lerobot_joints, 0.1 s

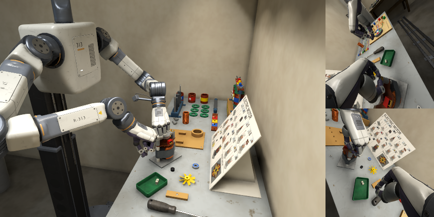R joints 34 64 -57 127 43 -57 32, 441 -201 178, -2 -1 -100, 86 50 -2, 0, tips 13 38 123, 19 48 125, 7 44 68, -10 41 61, -21 40 55. L joints 36 27 -61 108 48 -64 -11, 440 -15 132, 6 2 -100, -28 96 0, 0, tips 18 -36 105, 19 -58 107, 7 -44 71, -10 -40 63, -21 -39 57. Torso joints 903. Base. Camera 668 -846 644, -22 89 -39, 97 24 -1
{"right_j1.pos": 34.3, "right_j2.pos": 63.7, "right_j3.pos": -56.6, "right_j4.pos": 127.0, "right_j5.pos": 43.4, "right_j6.pos": -57.0, "right_j7.pos": 31.9, "right_grip.pos": 0, "right_thumb_x.pos": 12.6, "right_thumb_y.pos": 38.3, "right_thumb_z.pos": 123.1, "right_index_x.pos": 19.2, "right_index_y.pos": 48.2, "right_index_z.pos": 124.7, "right_middle_x.pos": 6.5, "right_middle_y.pos": 43.7, "right_middle_z.pos": 68.4, "right_ring_x.pos": -9.9, "right_ring_y.pos": 41.0, "right_ring_z.pos": 60.5, "right_little_x.pos": -21.1, "right_little_y.pos": 39.7, "right_little_z.pos": 54.7, "left_j1.pos": 36.4, "left_j2.pos": 26.9, "left_j3.pos": -61.1, "left_j4.pos": 108.4, "left_j5.pos": 48.0, "left_j6.pos": -64.5, "left_j7.pos": -11.0, "left_grip.pos": 0, "left_thumb_x.pos": 17.6, "left_thumb_y.pos": -35.9, "left_thumb_z.pos": 105.3, "left_index_x.pos": 18.7, "left_index_y.pos": -57.7, "left_index_z.pos": 107.4, "left_middle_x.pos": 6.7, "left_middle_y.pos": -43.8, "left_middle_z.pos": 70.8, "left_ring_x.pos": -9.5, "left_ring_y.pos": -39.9, "left_ring_z.pos": 62.9, "left_little_x.pos": -20.8, "left_little_y.pos": -38.9, "left_little_z.pos": 56.7, "t1.pos": 903.2, "forward.pos": 0.0, "left.pos": 0.0, "turn_left.pos": 0.0}

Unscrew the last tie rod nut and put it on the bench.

{"right_j1.pos": 34.3, "right_j2.pos": 63.7, "right_j3.pos": -56.6, "right_j4.pos": 127.0, "right_j5.pos": 43.5, "right_j6.pos": -57.1, "right_j7.pos": 31.9, "right_grip.pos": 0, "right_thumb_x.pos": 14.4, "right_thumb_y.pos": 41.8, "right_thumb_z.pos": 122.1, "right_index_x.pos": 19.2, "right_index_y.pos": 51.0, "right_index_z.pos": 124.7, "right_middle_x.pos": 6.5, "right_middle_y.pos": 43.7, "right_middle_z.pos": 68.3, "right_ring_x.pos": -10.1, "right_ring_y.pos": 41.3, "right_ring_z.pos": 61.0, "right_little_x.pos": -20.6, "right_little_y.pos": 39.7, "right_little_z.pos": 54.5, "left_j1.pos": 28.5, "left_j2.pos": 22.6, "left_j3.pos": -58.2, "left_j4.pos": 114.2, "left_j5.pos": 21.7, "left_j6.pos": -74.0, "left_j7.pos": 19.7, "left_grip.pos": 0, "left_thumb_x.pos": 17.4, "left_thumb_y.pos": -39.3, "left_thumb_z.pos": 104.4, "left_index_x.pos": 18.8, "left_index_y.pos": -53.2, "left_index_z.pos": 106.1, "left_middle_x.pos": 6.7, "left_middle_y.pos": -43.8, "left_middle_z.pos": 68.5, "left_ring_x.pos": -9.6, "left_ring_y.pos": -39.9, "left_ring_z.pos": 60.9, "left_little_x.pos": -20.3, "left_little_y.pos": -39.9, "left_little_z.pos": 55.6, "t1.pos": 903.2, "forward.pos": 0.0, "left.pos": 0.0, "turn_left.pos": 0.0}
